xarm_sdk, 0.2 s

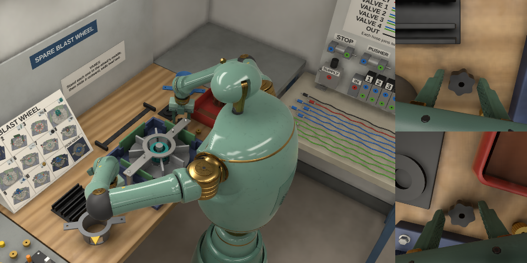R 436 -296 -2, 1 1 -100, -92 -39 -1, 54. L 429 257 -1, -1 -1 -100, -33 -94 1, 54. Base. Camera -318 1110 1438, 31 -66 -69, -88 -47 5
right.set_servo_cartesian([435.6, -295.7, -1.9, -179.4, 0.4, -66.9])
right.set_gripper_position(418)
left.set_servo_cartesian([428.6, 257.0, -1.0, 179.6, 0.3, -19.6])
left.set_gripper_position(415)
base.move(0.0, 0.0, 0.0)

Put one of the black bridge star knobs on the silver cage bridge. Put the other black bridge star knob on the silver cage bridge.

right.set_servo_cartesian([436.0, -295.8, -2.3, -179.4, 0.4, -66.9])
right.set_gripper_position(108)
left.set_servo_cartesian([429.0, 257.0, -1.5, 179.6, 0.3, -19.5])
left.set_gripper_position(106)
base.move(-0.2, 0.2, 0.0)
